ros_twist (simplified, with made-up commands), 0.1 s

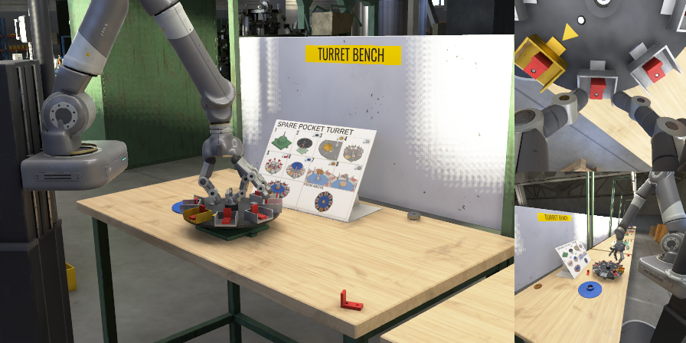R 454 85 992, 6 -9 -99, 100 2 6, 30, tips 0 -27 176, 30 115 165, 0 26 178, -30 110 168. Base. Camera 675 -1547 1450, -8 97 -23, 100 8 -3

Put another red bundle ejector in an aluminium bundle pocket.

twist: {linear: {x: 0.122, y: -0.164, z: 0.034}, angular: {x: 0.00, y: -0.01, z: 0.32}}
gripper: {position: 0.030}
thumb: {thumb_x: 0.000, thumb_y: 0.000, thumb_z: 0.000}
index: {index_x: 0.000, index_y: 0.012, index_z: -0.017}
middle: {middle_x: 0.000, middle_y: 0.000, middle_z: 0.000}
ring: {ring_x: 0.000, ring_y: 0.017, ring_z: -0.019}
cmd_vel: {linear: {x: 0.000, y: 0.000}, angular: {z: 0.00}}
